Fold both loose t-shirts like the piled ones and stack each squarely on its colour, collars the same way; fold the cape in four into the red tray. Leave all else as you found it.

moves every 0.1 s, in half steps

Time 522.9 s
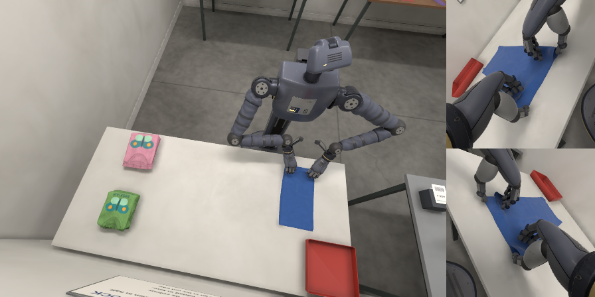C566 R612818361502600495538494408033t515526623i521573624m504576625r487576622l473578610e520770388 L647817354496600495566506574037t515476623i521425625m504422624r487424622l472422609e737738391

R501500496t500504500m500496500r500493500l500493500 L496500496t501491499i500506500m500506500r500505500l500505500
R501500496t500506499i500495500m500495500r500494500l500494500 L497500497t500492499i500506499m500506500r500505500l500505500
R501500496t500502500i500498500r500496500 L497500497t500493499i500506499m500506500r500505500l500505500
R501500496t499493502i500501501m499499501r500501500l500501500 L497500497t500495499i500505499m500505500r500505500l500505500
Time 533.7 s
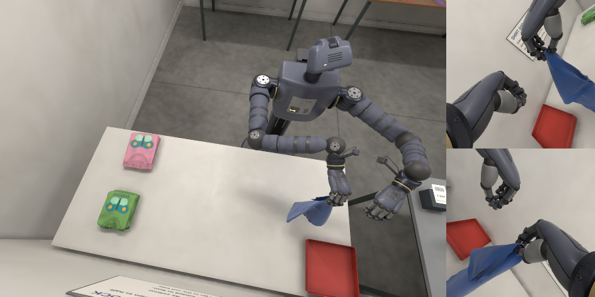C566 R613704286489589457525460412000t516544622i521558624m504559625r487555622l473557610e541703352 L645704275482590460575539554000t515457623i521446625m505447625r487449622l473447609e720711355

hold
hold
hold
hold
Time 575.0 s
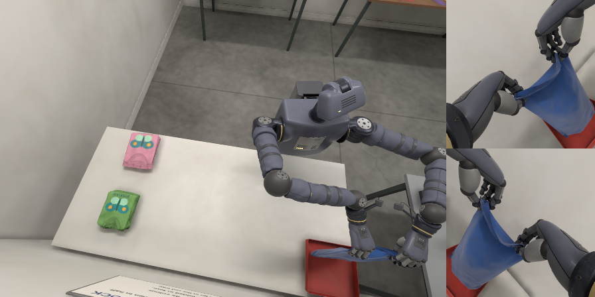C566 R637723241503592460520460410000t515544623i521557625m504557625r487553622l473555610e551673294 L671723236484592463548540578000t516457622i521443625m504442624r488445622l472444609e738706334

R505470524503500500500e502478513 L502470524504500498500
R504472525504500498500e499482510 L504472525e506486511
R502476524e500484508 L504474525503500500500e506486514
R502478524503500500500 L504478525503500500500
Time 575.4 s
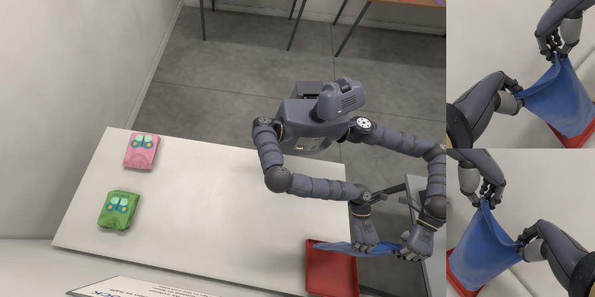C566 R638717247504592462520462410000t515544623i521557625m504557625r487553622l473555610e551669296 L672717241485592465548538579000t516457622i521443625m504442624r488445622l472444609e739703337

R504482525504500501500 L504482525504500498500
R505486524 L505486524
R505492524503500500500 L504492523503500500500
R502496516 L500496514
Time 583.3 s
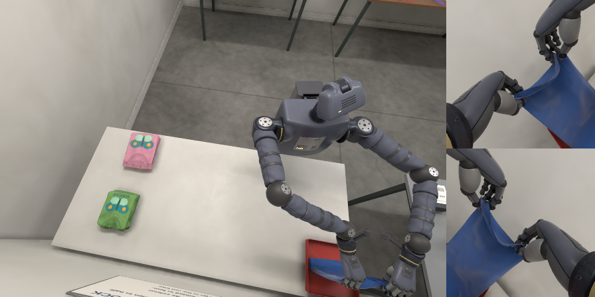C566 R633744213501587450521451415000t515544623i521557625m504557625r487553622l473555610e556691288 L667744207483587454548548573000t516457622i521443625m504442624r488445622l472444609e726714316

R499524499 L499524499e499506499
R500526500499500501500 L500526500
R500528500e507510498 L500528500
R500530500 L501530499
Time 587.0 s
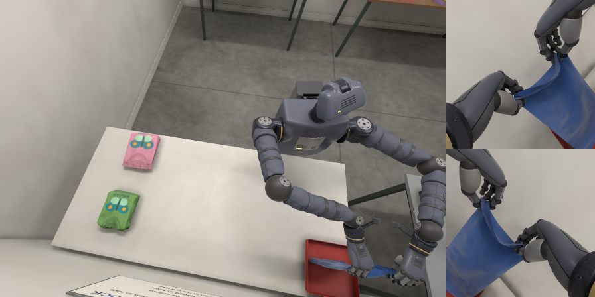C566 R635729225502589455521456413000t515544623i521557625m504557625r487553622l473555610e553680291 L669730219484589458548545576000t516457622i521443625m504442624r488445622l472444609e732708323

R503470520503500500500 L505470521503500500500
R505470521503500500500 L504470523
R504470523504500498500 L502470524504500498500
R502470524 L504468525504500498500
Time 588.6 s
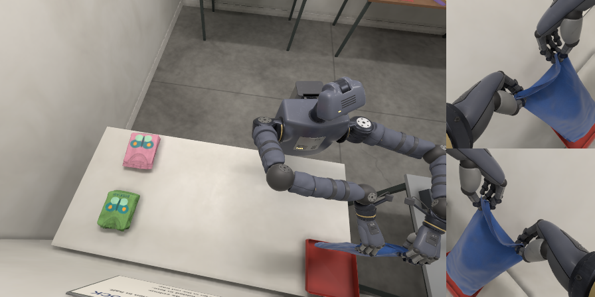C566 R638713244503592461520462410000t515544623i521557625m504557625r487553622l473555610e552667297 L672713238485592465548538579000t516457622i521443625m504442624r488445622l472444609e738702335

hold
hold
R503500517 L503500517
R505502532503500500500 L505502532503500500500
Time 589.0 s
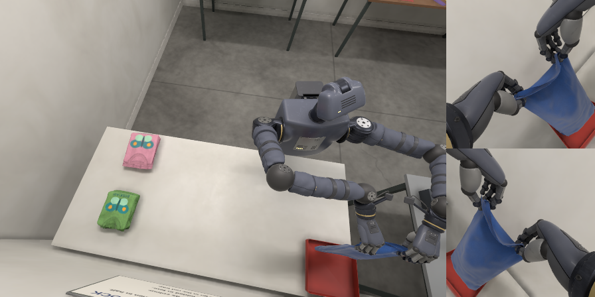C566 R639713246503592462520462410000t515544623i521557625m504557625r487553622l473555610e552667297 L673713240485592465548538579000t516457622i521443625m504442624r488445622l472444609e738702336

R507504542504500498500 L507504542
R507504542504500498500e507488507 L506506544503500500500
R507508539 L505508541504500498500
R505510535504500501500 L505510535504500498500
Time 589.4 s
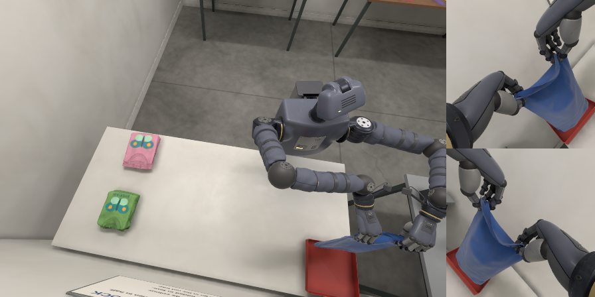C566 R640715255504593464520464409000t515544623i521557625m504557625r487553622l473555610e553665298 L674714249486593467548536580000t516457622i521443625m504442624r488445622l472444609e741703342

R502512527 L504512525504500498500
R502512516503500500500 L502514516
R500516503 L500516503
R498520490 L500518492
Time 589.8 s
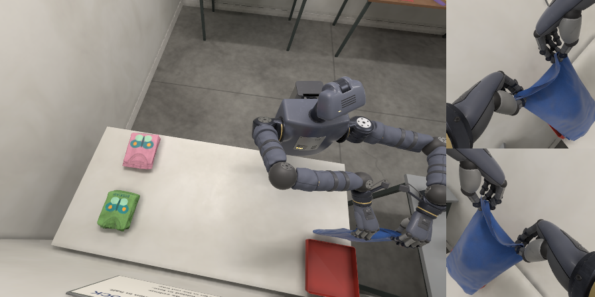C566 R641718258503594466520466408000t515544623i521557625m504557625r487553622l473555610e554666298 L675718252486594469549534580000t516457622i521443625m504442624r488445622l472444609e742704345

R497522480 L497522480
R495524473 L494524472499500501500
R493524469497500500500 L493524469
R493522469 L493522469e492500479
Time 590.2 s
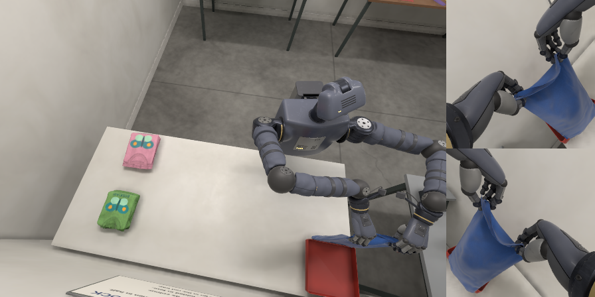C566 R640723252503594465520465409000t515544623i521557625m504557625r487553622l473555610e553669296 L674723246485594468548535580000t516457622i521443625m504442624r488445622l472444609e741705342

R495518470497500500500 L495518470497500500500e492494482
R495516470497500500500 L495514470e495502485
R494512472497500500500 L496514472496500502500e492504482
R495512470496500499500 L495512470496500502500
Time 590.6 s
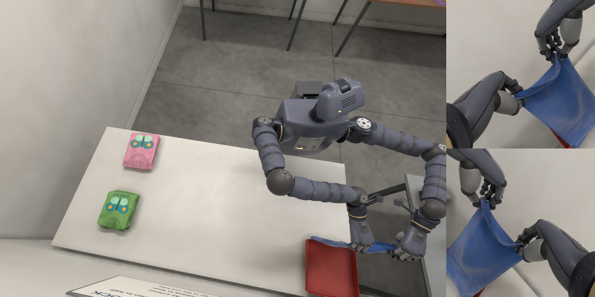C566 R639726245503593463520463409000t515544623i521557625m504557625r487553622l473555610e553672294 L673726239484593466548537579000t516457622i521443625m504442624r488445622l472444609e739705338

R493512469494500500500e501508496 L493512469496500499500
R492512468e503506497 L493512469496500499500
R495510468497500500500 L493510469496500502500
R493512469496500502500 L496510469496500502500
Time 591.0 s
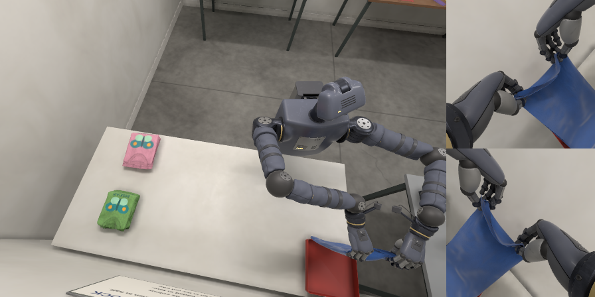C566 R637729238503592461520461410000t515544623i521557625m504557625r487553622l473555610e553675293 L671729232484592464548539578000t516457622i521443625m504442624r488445622l472444609e737706333

R495510470496500502500 L495512468
R496512469494500500500 L493512469494500500500
R495512468 L493510469
R493512469494500500500 L496510469494498500500
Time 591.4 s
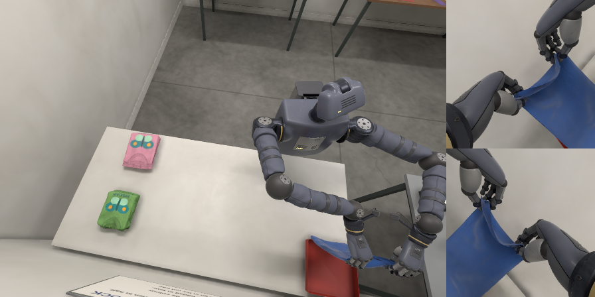C566 R636731231502591458521458412000t515544623i521557625m504557625r487553622l473555610e553678292 L670731225484591461548542577000t516457622i521443625m504442624r488445622l472444609e735707329

R492510468 L495510468494500500500
R495510468496500502500e506508497 L495512468496500502500
R493510466494500500500e506508497 L493510466496500502500
R495510470494500500500 L495510470494500500500
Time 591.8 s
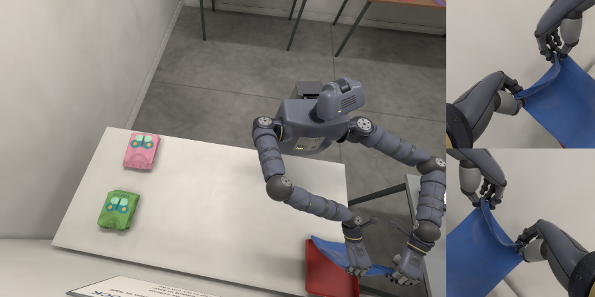C566 R635733224502589454521455413000t515544623i521557625m504557625r487553622l473555610e554680291 L669733218483589458548545576000t516457622i521443625m504442624r488445622l472444609e732709324

R495506482 L495506482
hold
hold
hold
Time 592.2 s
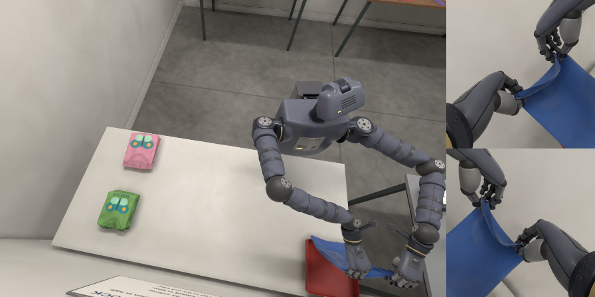C566 R635734222502589454521454413000t515544623i521557625m504557625r487553622l473555610e554681291 L669734216484589457548546575000t516457622i521443625m504442624r488445622l472444609e731709322

hold
hold
hold
R500506497 L499508499
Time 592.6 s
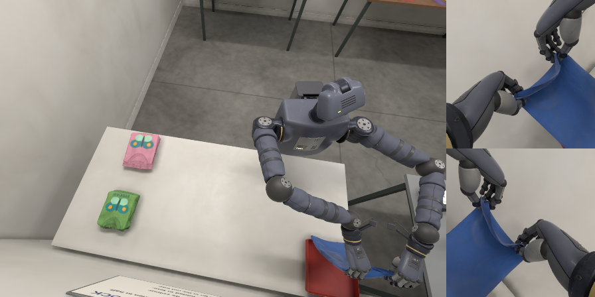C566 R635734222502589454521454414000t515544623i521557625m504557625r487553622l473555610e554681291 L669734216484589457548546575000t516457622i521443625m504442624r488445622l472444609e731709322

R500514497 L500516497
R500522497 L498520496
R500522497 L498520496
R500522497 L500520497
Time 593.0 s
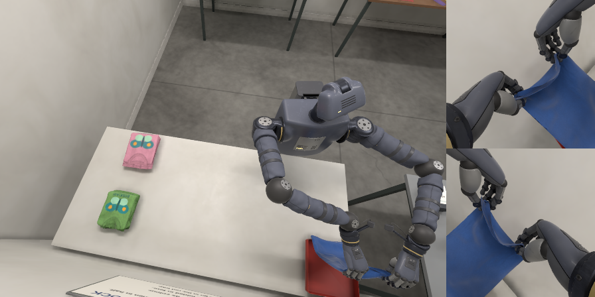C566 R635738221502589454521454413000t515544623i521557625m504557625r487553622l473555610e554684290 L668738216483589457548546575000t516457622i521443625m504442624r488445622l472444609e730711322

R499520499 L500522500
R499522501 L500522500
R499522501 L499522501
R499524501e504506498 L500524503
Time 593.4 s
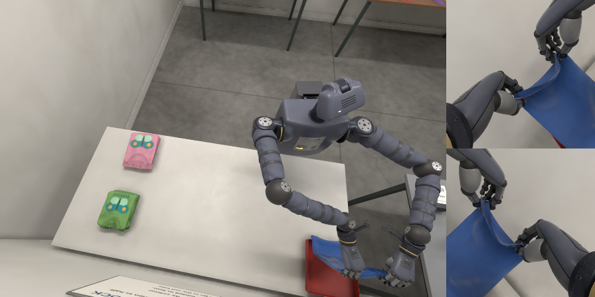C566 R635743221502589454521454414000t515544623i521557625m504557625r487553622l473555610e555687289 L668743216483589457548546575000t516457622i521443625m504442624r488445622l472444609e730713322

R500524503 L500524503499500501500
R502524504499500501500 L502524504
R502524504 L502524504
R502526504 L502526504499500499500
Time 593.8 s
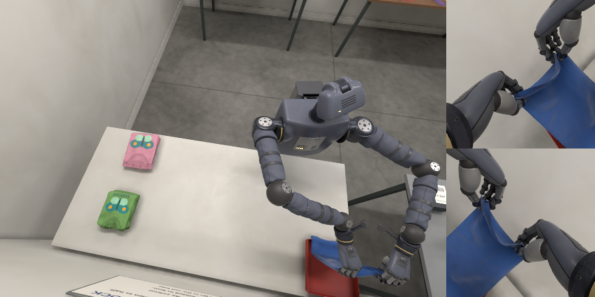C566 R635749222501588453521454414000t515544623i521557625m504557625r487553622l473555610e556689288 L669749216483588456548546575000t516457622i521443625m504442624r488445622l472444609e731715323

R500526506499500499500 L499526504e503504506
R499528507 L499526507e503506506
R499526507 L500524508e503506506
R502514504 L500516506
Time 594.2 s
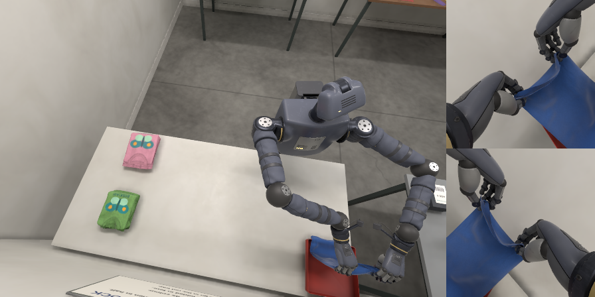C566 R635754223502588453521453414000t515544623i521557625m504557625r487553622l473555610e556693288 L669754218483588456548546575000t516457622i521443625m504442624r488445622l472444609e731716324

R501504501 L500504500499500501500
L500500500
hold
hold
hold
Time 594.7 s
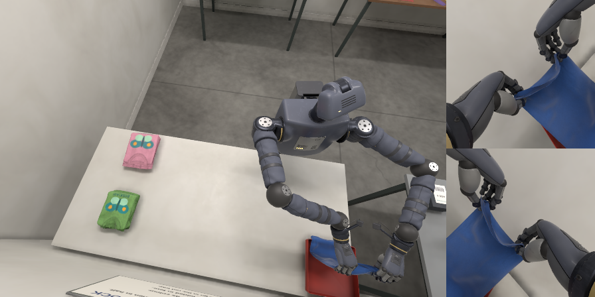C566 R635754223502588453521453414000t515544623i521557625m504557625r487553622l473555610e556693288 L669754218483588455548547574000t516457622i521443625m504442624r488445622l472444609e731717324

R497508492499500501500 L498508490
R495518482 L497518480
R495524476e498528496 L494524475
R494524475499500499500e494536495 L494524478
